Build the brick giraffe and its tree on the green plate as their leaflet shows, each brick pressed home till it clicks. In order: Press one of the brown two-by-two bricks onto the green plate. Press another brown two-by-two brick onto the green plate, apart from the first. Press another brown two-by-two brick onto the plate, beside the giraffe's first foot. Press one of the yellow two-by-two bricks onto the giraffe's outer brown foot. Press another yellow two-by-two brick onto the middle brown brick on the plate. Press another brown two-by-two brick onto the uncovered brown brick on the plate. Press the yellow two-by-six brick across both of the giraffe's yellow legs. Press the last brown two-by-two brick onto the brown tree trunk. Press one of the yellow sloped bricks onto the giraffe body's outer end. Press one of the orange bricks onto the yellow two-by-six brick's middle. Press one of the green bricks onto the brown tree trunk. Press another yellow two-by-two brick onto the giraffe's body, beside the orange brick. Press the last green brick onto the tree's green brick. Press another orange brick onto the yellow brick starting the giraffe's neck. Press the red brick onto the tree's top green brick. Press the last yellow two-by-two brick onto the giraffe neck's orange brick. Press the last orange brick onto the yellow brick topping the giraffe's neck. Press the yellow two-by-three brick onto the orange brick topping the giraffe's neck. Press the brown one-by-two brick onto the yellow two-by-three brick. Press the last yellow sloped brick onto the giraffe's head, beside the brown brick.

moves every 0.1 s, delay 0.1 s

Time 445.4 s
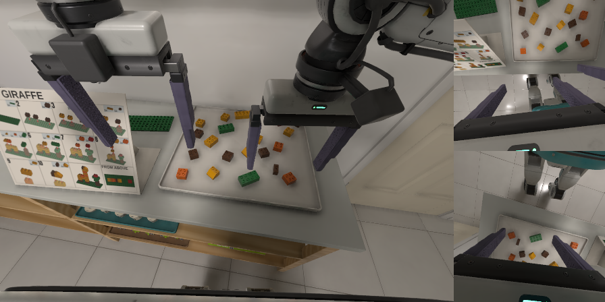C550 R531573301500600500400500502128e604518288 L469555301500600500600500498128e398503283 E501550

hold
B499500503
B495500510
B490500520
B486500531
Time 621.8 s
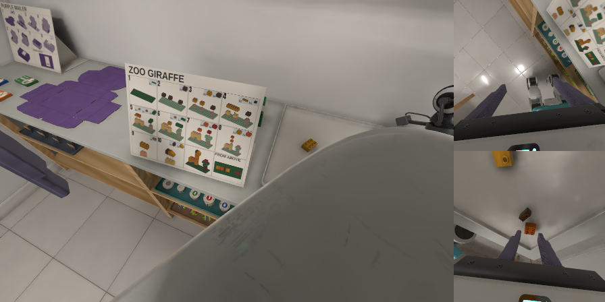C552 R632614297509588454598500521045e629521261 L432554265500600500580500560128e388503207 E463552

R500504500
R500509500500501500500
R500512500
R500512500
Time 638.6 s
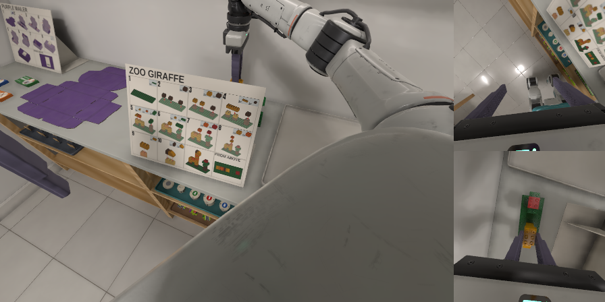C551 R510587400500600500475500403030e554535342 L432554265500600500580500560128e388503207 E463552

R498516501
hold
hold
R499509500
R500504500499500500512
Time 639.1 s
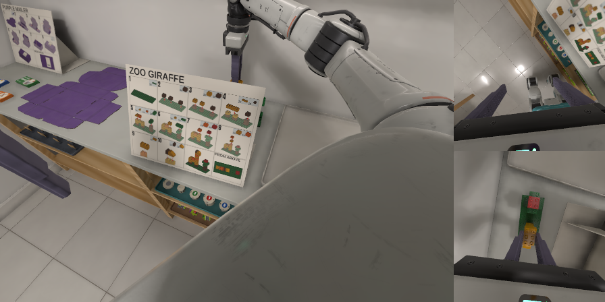C551 R510588401500600500475500403030e554535342 L432554265500600500580500560128e387503208 E463552

R500503500
hold
hold
R500498499
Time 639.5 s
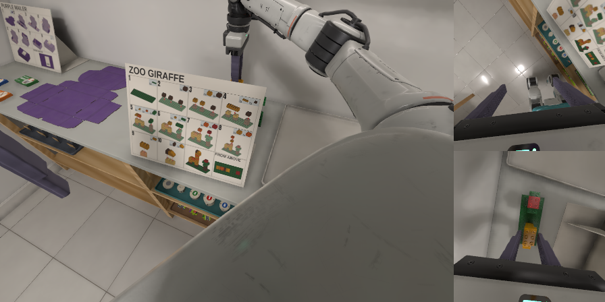C552 R510588400500600499475500403042e554535341 L432554265500600500580500561128e388503207 E463552

R501491499
R503484498
R510477492500501499500
R520473485500501498500
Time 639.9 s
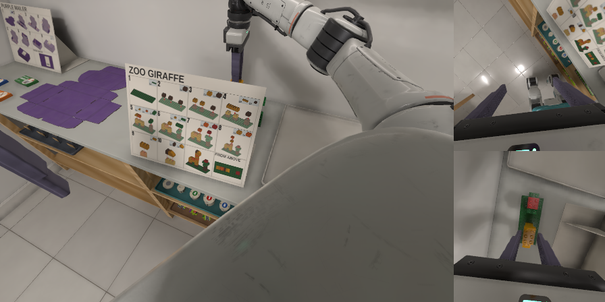C552 R510585399500600500475500403042e555533341 L432554265500600500580500560128e388503207 E463552

R531481476499501497500
R540493469499502496500e549500491
R543504465498502496500e554501486
R543510464498502497500
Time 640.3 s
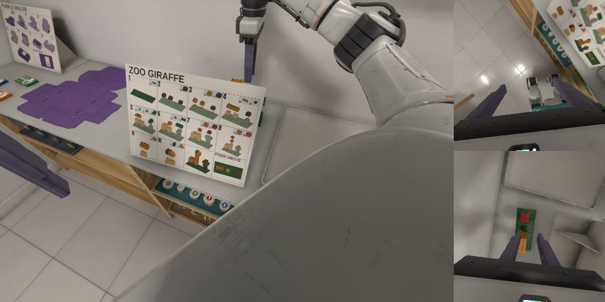C551 R523577390505600500473501404042e571532339 L432554265500600500580500560128e388503207 E463552

R543513465497502496500
R543514466497502496500
R542515466497502496500
R543515465498502496500
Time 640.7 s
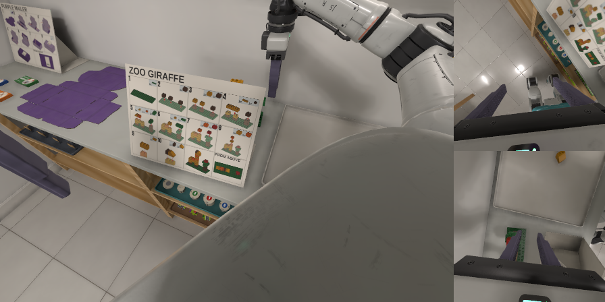C552 R542582375510599498470501405042e592534331 L432554265500600500580500560128e388503207 E463552

R543514465498502496500
R542514465497502497503
R542515465497502497500
R543515466498502496500
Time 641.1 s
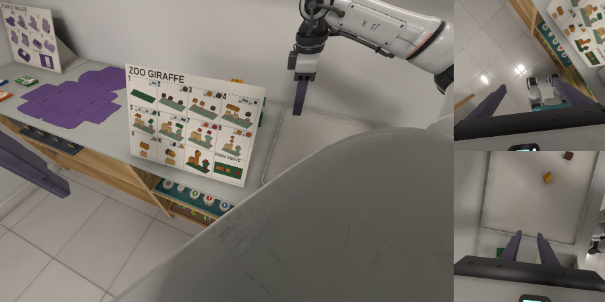C551 R560588360515599496467501406042e609534318 L432554265500600500580500561128e388503207 E463552

R543514466498502496500e528497462
R542513466498502496500
R542513466498502496500
R542514466498502496500
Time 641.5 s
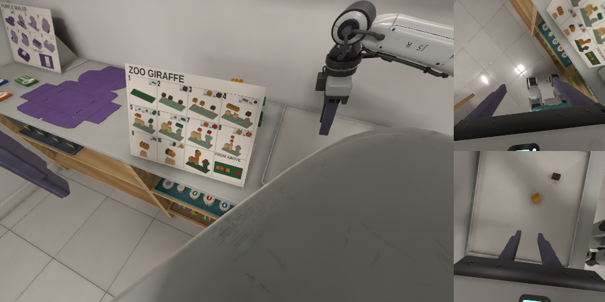C552 R579594345521598493465501407045e621532300 L432554265500600500580500561128e388503207 E463552

R542514466498502497500e515492454
R542513466498502497500e512494453
R542513466498502496500e508493455
R542514466498502496500e505491455
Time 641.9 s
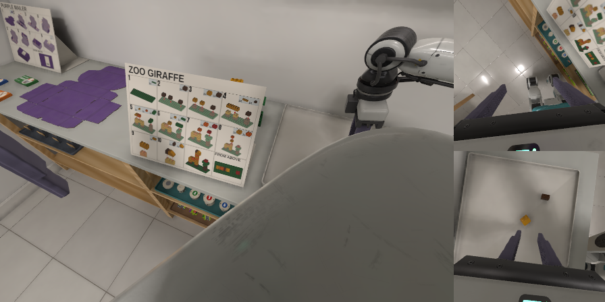C552 R597600330525596490462500408045e629528279 L432554265500600500580500560128e388503207 E463552

R541515467498502496500e502491457
R539515468498502497500e499490460
R534515472498502497500e498492467
R528515478499502497500e498496475
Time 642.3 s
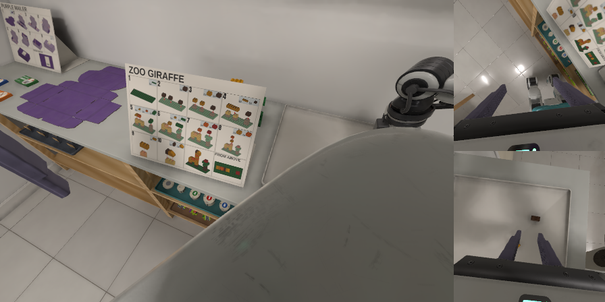C551 R615606316530595487459500409045e630524260 L432554265500600500580500561128e388503207 E463552

R518514486
R510512492
R504508496
R501505499
